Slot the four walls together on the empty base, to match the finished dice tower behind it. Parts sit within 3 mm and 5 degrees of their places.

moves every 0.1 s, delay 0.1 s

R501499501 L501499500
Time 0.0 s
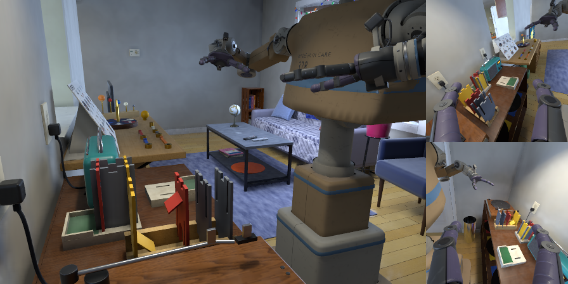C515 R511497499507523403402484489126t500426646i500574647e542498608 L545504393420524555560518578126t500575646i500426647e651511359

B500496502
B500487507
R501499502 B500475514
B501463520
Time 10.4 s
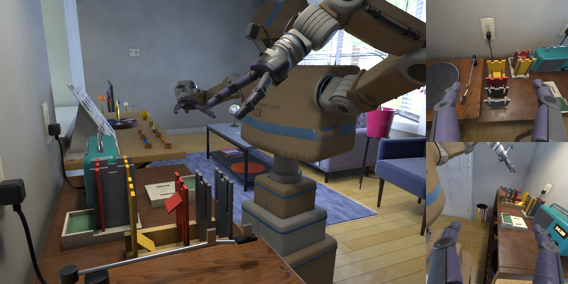C515 R485542532529523407407484467126t500426646i500574647e491543646 L509516392426562475467500594126t500575646i500426647e609493402

R501519501e498521499 L501519501e495524497
R501518501e499522499 L501519501e494524497
R501517501e498521499 L501517501e494523497
R502517501e498521499 L501516501e493524497
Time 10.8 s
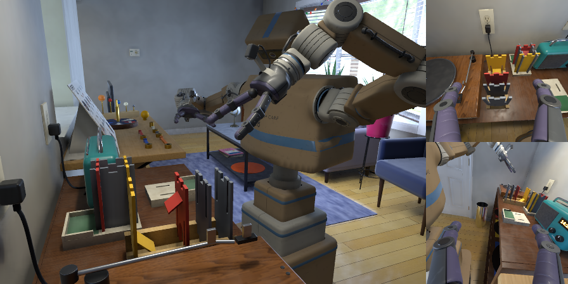C515 R485551532529523407407484467126t500426646i500574647e490552646 L509525392426562475467499595126t500575646i500426647e607503401

R502514501e497519499 L501513501e492523498
R501509501e497515499 L501509501e493518498
R501505501e498510498 L501505501e493512498
Le495504499
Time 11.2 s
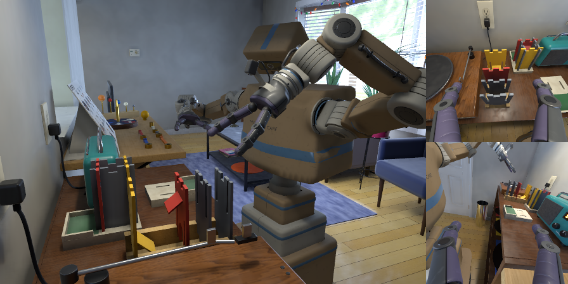C515 R485557532529523407407484467126t500426646i500574647e490561645 L509531392425562475467499595126t500575646i500426647e605513400

hold
hold
L502511499499501500500t500497500i500504500
L502523498t500488500i500512500e510509498
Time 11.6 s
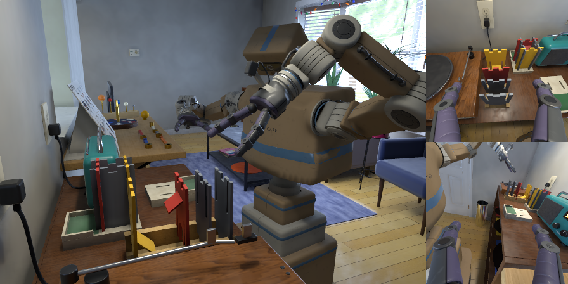C515 R485558532529523407407484467126t500426646i500574647e490562645 L509531392425562475467500595126t500575646i500426647e604514399

L502534498t500488500i500512500e515511498
L502540499t500490500i500511500e513517497
L502544500t500493500i500511500e512519497
L501545500t500495500i500511500e511520497
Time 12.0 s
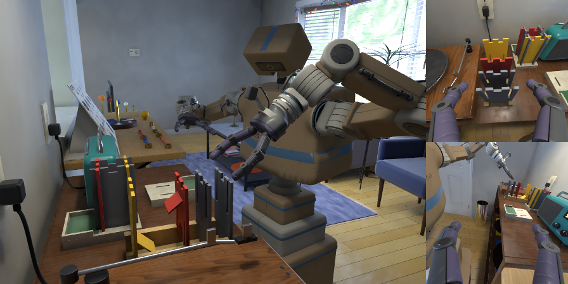C515 R485558532529523407407484467126t500426646i500574647e490562645 L509545391425561474468501595106t500562646i500439647e609519398

L501536501t500495500i500511500
L502526501t500494500i500504500
L501516501t500493500i500504500
L501508500t500498500i500509500
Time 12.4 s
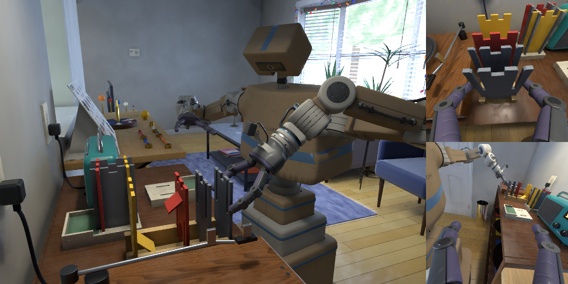C515 R485558532529523407407484467126t500426646i500574647e490562645 L509561391425561475468500595088t500555646i500450647e613526397

L501503500t500485500i500531496
Lt500471498i500548488
Lt500465496i500551485
Lt500464495i500550485
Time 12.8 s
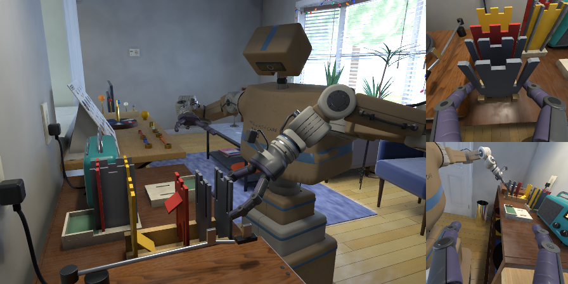C515 R485558532529523407407484467126t500426646i500574647e490562645 L509564391425561475468500595083t500554646i500454646e614527397

Lt500467496i500544488
Lt500472498i500539492
Lt500477499i500533494
L501498501t500481499i500528496
L501487501t500483500i500525497
L500474501t500484500i500523498
L500464505500502500500t500485500i500521498
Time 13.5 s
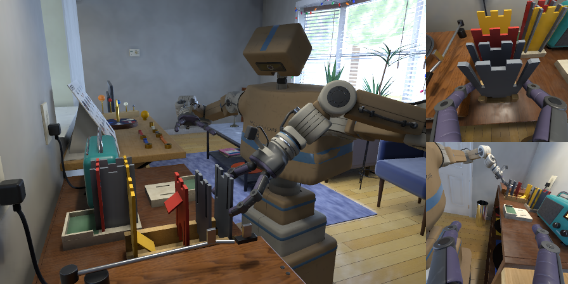C515 R485558532529523407407484467126t500426646i500574647e490562645 L509562391425562475468500595084t500554646i500454646e613527397

L500460511500506500500t500486500i500520498
L496465522500512500500t500485500i500522498
L491474532500517500500t500483500i500524497
L486485539500521500500t500482500i500525497
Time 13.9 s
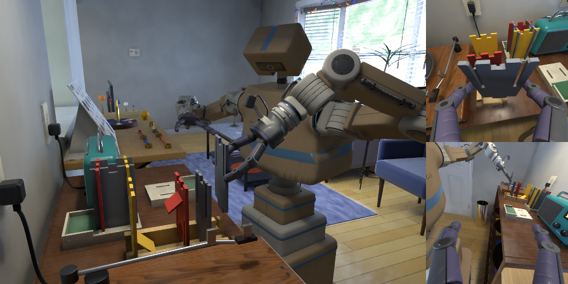C515 R485558532529523407407484467126t500426646i500574647e490562645 L508546398423562485481500598084t500554646i500453647e611521398

L481493544500523500500i500526497
L477499545500524500500e480495500
L475502545500525501500
L473504544501524501500
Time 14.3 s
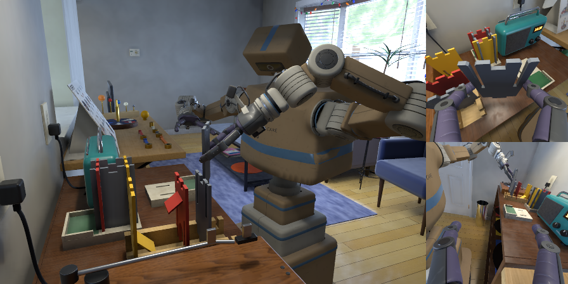C515 R485558532529523407407484467126t500426646i500574647e490562645 L498544418422562512516501599084t500554646i500454647e604518398

L473506542501523500500
L474507537500522500500
L477507533500519501500e473485509
L476507532501519501500e476469516
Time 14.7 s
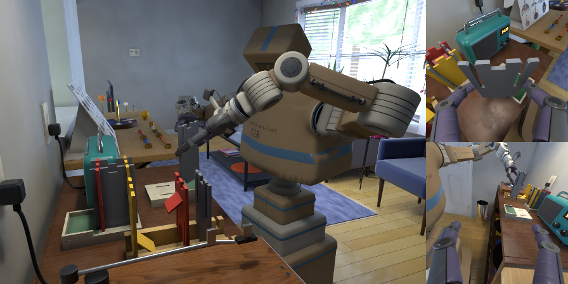C515 R485558532529523407407484467126t500426646i500574647e490562645 L488546434430562535545500590084t500554646i500454647e589518399

L475508531501521501500e468465523
L472511530500523501500e459473527
L472511528500523501500e450487529
L475512524500523501500e449502528
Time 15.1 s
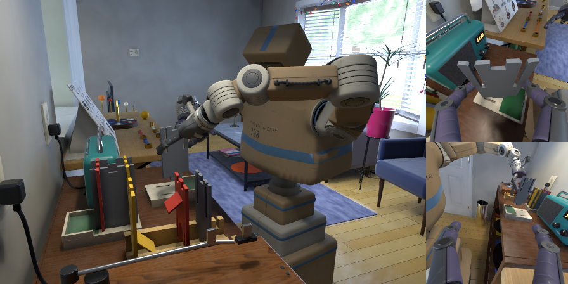C515 R485558533529523407407484467126t500426646i500574647e490562645 L475552450447562558573500568084t500554646i500454647e575505408

L478513518500523501500e449515528
L483512512500520501500e455524524
L491509506501514500500
L496506501501509500500
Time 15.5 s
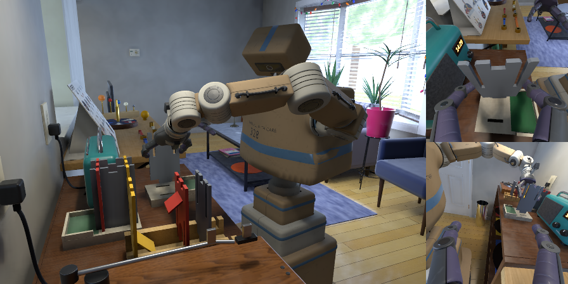C515 R485558533529523407407484467126t500426646i500574647e490562645 L466557458468562572591500541084t500554646i500454647e555509420

hold
hold
L502498500500500501500
hold
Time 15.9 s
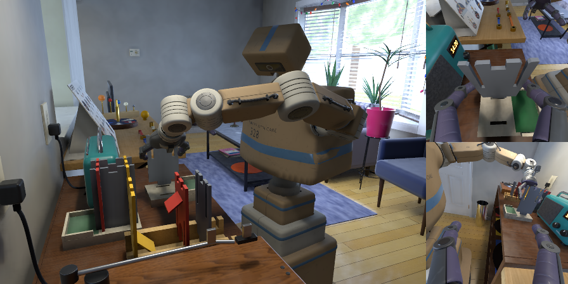C515 R485558533529523407407484467126t500426646i500574647e490562645 L465559457472561574593500536084t500554646i500454647e550513423

hold
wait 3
L502499499
hold
hold
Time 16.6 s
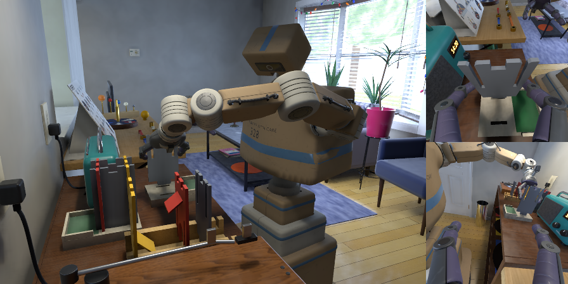C515 R485558533529523407407484467126t500426646i500574647e490562645 L465559457472561574593500536084t500554646i500454647e550513423

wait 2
L501500499
L500501499
L500501499
L500501499
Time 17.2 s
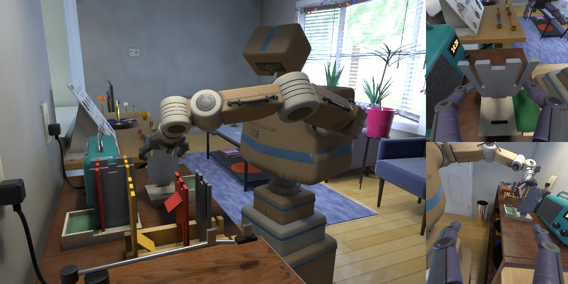C515 R485558533529523407407484467126t500426646i500574647e490562645 L465559457472561574593500536084t500554646i500454647e549514423

L501502500
L502503500
L502504500500499500500
L502504500
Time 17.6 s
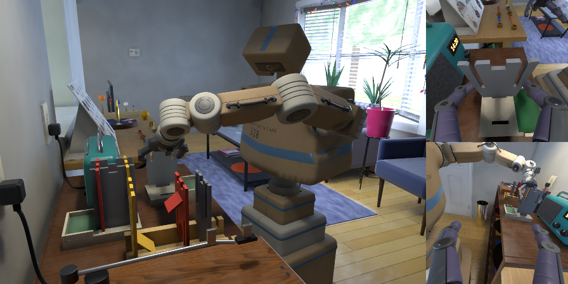C515 R485558533529523407407484467126t500426646i500574647e490562645 L465560457472561574593500536084t500554646i500454647e549515423

L502505500
L502505499
L502506499
L502505500
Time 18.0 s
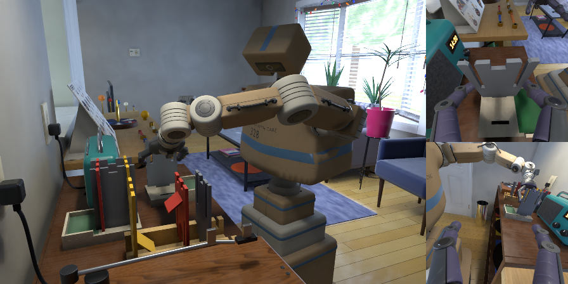C515 R485558533529523407407484467126t500426646i500574647e490562645 L465562457471561573593500537084t500554646i500453647e549516422

hold
L502501500
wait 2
Lt500489500i500515499
L502500500t500498500i500503500
Lt500502500i500498500
L502499499t500504500i500497500
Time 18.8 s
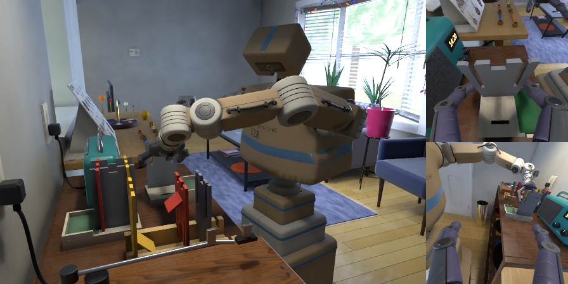C515 R485558533529523407407484467126t500426646i500574647e490562645 L465564457471561573593500537085t500555646i500453646e549516422

L505494493t500507500i500491500
L509487485500498500500t500513500i500480500
L514481475500491500500t500510500i500484500
L518477468500484500500t500505500
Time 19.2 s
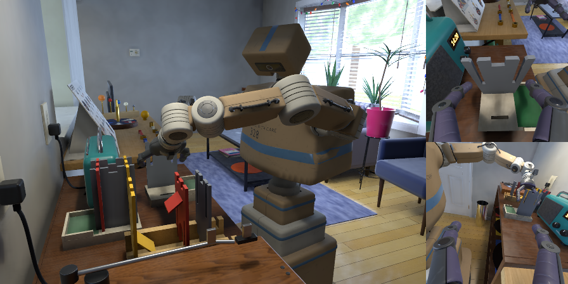C515 R485558533529523407407484467126t500426646i500574647e490562645 L466562454471562573593500537098t500561646i500446647e551515421

L520475466500479500500
L520474465499475499500t500499500
L518477467499474499500
L517480469500473499500t500499500
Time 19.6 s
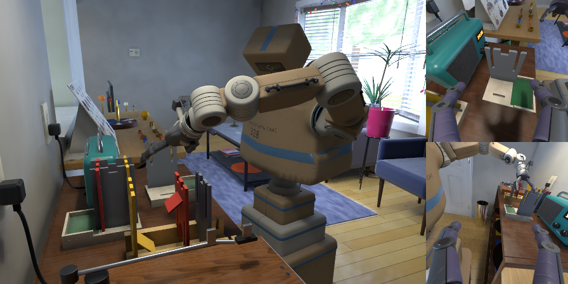C515 R485558532529523407407484467126t500426646i500574647e490562645 L473552438450562560577500564118t500568646i500433647e569502413

L517484470500473499500e538487494
L516486471499474499500e533494494
L516488470499474499500e529499494
L517490470499474499500e524502494
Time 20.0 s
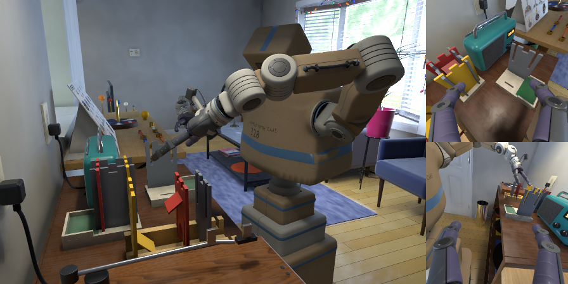C515 R485558533529523407407484467126t500426646i500574647e490562645 L480545424430562536545499589118t500568646i500433647e587496410

L518493468499474499500e521504494
L519495466500474499500e516506494
L521498463500474498500e512509493
L522500460499475498500e509511493
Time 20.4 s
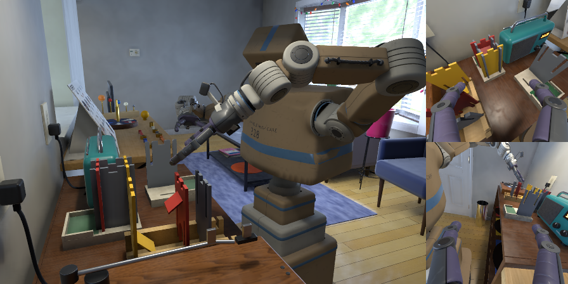C515 R485558532529523407407484467126t500426646i500574647e490562645 L487542409423563506507499600118t500568646i500433647e598498407

L522502460499478499500e508511494
L521503464499482499500e506510495
L516504473500487499500e504508496
L511503483500492499500
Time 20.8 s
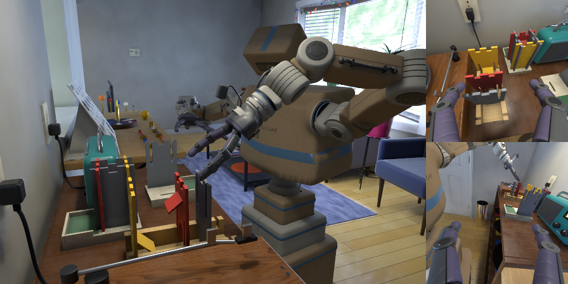C515 R485558532529523407407484467126t500426646i500574647e490562645 L496543392426564480474500597118t500568646i500433647e603503404

L506500491
hold
hold
hold
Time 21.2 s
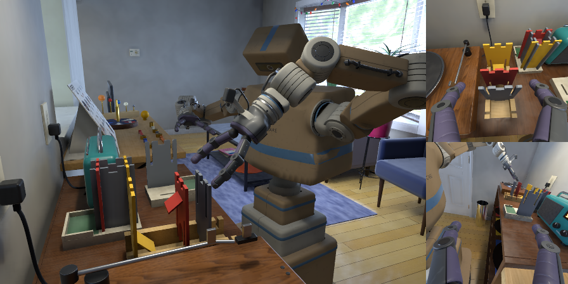C515 R485558532529523407407484467126t500426646i500574647e490562645 L499544386428565475468500595118t500568646i500433647e604504403

hold
L501499501
hold
L500499501
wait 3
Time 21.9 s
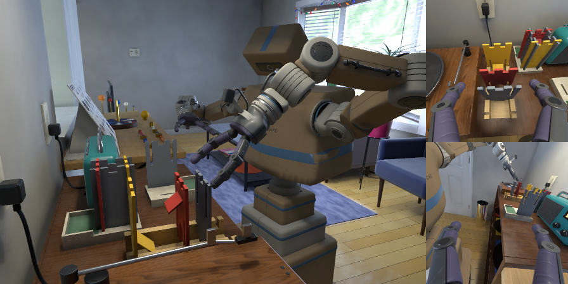C515 R485558532529523407407484467126t500426646i500574647e490562645 L499544387428565475468500595118t500568646i500433647e604504403

L501510501500500501500t500488500i500512500
L501523501
L501532500t500490500i500511500
L501535501500500501500t500494500i500511500
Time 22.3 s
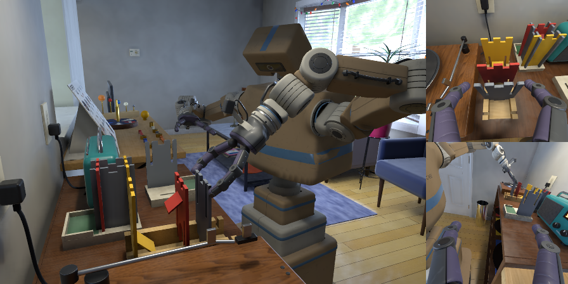C515 R485558532529523407407484467126t500426646i500574647e490562645 L499551387428564475468500595097t500557646i500443647e604507402

L501529501i500505500
L501522501t500495500i500505500
L501513501t500500501i500509500
L501507500t500486501i500530497
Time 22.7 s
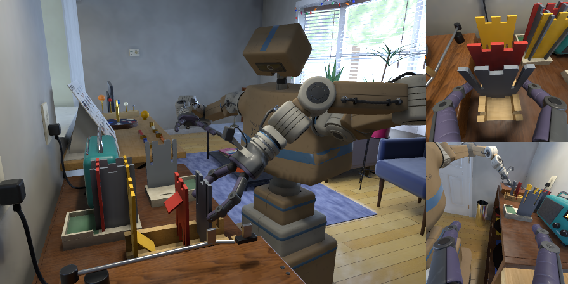C515 R485558532529523407407484467126t500426646i500574647e490562645 L499562387427564475468500595087t500553646i500449647e605513400

Lt500471498i500548489
L501501501t500465496i500550486
Lt500463495i500550485
Lt500466495i500546487
Lt500470496i500542490
L501499501t500475498i500537493
L501488500t500479499i500532495
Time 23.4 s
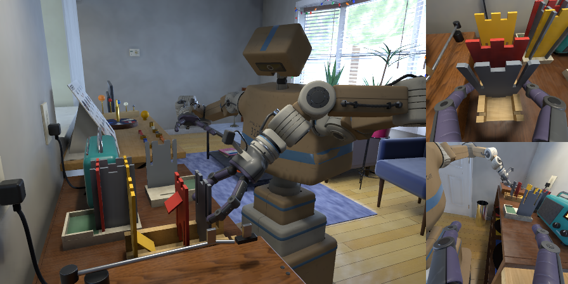C515 R485558532529523407407484467126t500426646i500574647e490562645 L499564387427563475468500595083t500553646i500453646e605514399

L501475501t500481499i500528496
L501461502t500483500i500525497e498481507
L501453503500501500500t500484500i500523497e498477509
L501455507500504500500t500485500i500522498e498481508
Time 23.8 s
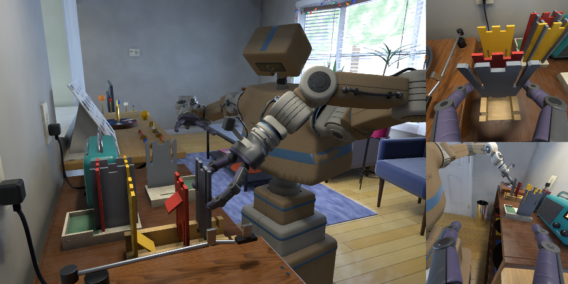C515 R485558532529523407407484467126t500426646i500574647e490562645 L499557387427564475468500595084t500554646i500453647e605510401

L499462512500508500500e498485507
L497476519500512500500
L494489525500517500500t500483500i500524497
L491501531500521500500t500481500i500526497
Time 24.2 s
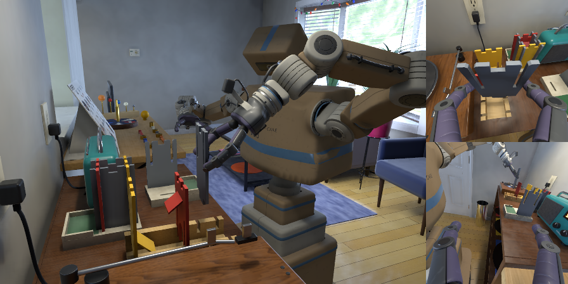C515 R485558532529523407407484467126t500426646i500574647e490562645 L498539392425564484479500598084t500554646i500453647e605503404

L488509534500523500500
L486512536500524501500t500482500
L485511536501524501500
L484510536501524500500
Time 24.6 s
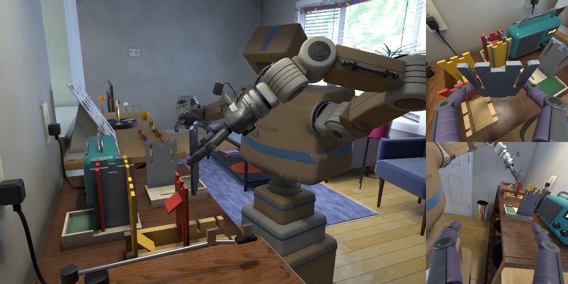C515 R485558532529523407407484467126t500426646i500574647e490562645 L492542407424564509511500599084t500554646i500453647e601505403

L482509535500524500500
L481508533500524501500e469496506
L481508532501524501500e467488512
L482507529501523500500e463487516
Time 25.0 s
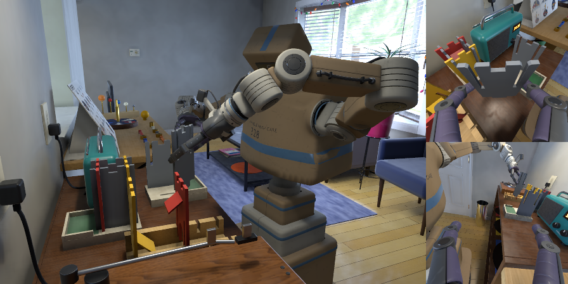C515 R485558532529523407407484467126t500426646i500574647e490562645 L484547423432564536546500589084t500554646i500453647e590505404

L482506528500524500500e458493518
L482508526500524501500e455502518
L482510524500523501500e452511518
L484511519501522501500
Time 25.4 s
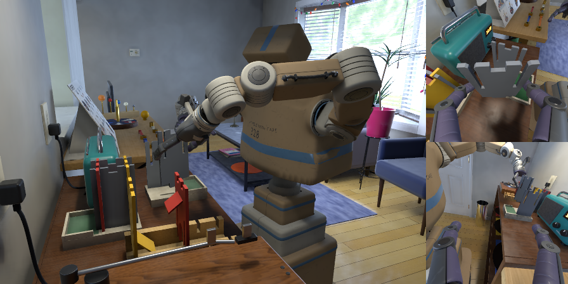C515 R485558533529523407407484467126t500426646i500574647e490562645 L476551436449564558575499566084t500554646i500453647e573502411

L487513515501521501500
L491514510500517501500
L495512505500511501500
L499506501
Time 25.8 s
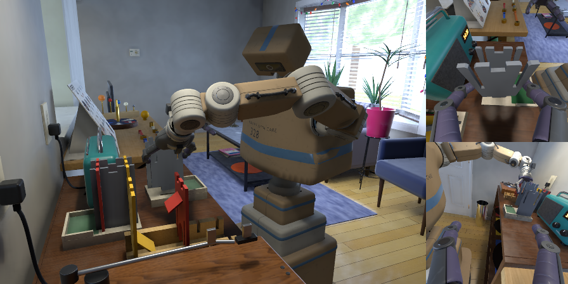C515 R485558532529523407407484467126t500426646i500574647e490562645 L470557443469564570591499540084t500554646i500453647e555512418

L501501500
hold
L502498500500500500500
hold
